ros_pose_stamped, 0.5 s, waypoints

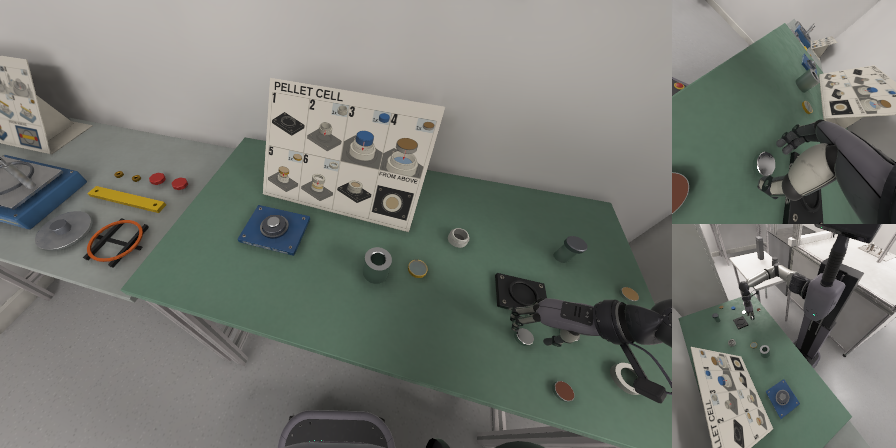R 300 -372 36, 0 0 -100, 54 84 0, 43, tips 13 12 105, 20 67 106, 5 67 106, -9 34 55. Base. Camera 125 -1 584, 62 1 -79, 2 -100 0
pose: {position: {x: 0.3002, y: -0.3717, z: 0.0359}, orientation: {x: 0.284, y: 0.959, z: 0.000, w: 0.002}}
gripper: {position: 0.0426}
thumb: {thumb_x: 0.0129, thumb_y: 0.0118, thumb_z: 0.1047}
index: {index_x: 0.0201, index_y: 0.0669, index_z: 0.1055}
middle: {middle_x: 0.0053, middle_y: 0.0671, middle_z: 0.1057}
ring: {ring_x: -0.0086, ring_y: 0.0339, ring_z: 0.0552}
base: {forward: 0.0000, left: 0.0000, turn_left: 0.000}

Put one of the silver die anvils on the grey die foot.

pose: {position: {x: 0.3023, y: -0.3697, z: 0.0296}, orientation: {x: 0.284, y: 0.959, z: -0.001, w: 0.002}}
gripper: {position: 0.0428}
thumb: {thumb_x: 0.0130, thumb_y: 0.0110, thumb_z: 0.1048}
middle: {middle_x: 0.0053, middle_y: 0.0672, middle_z: 0.1059}
ring: {ring_x: -0.0086, ring_y: 0.0338, ring_z: 0.0553}
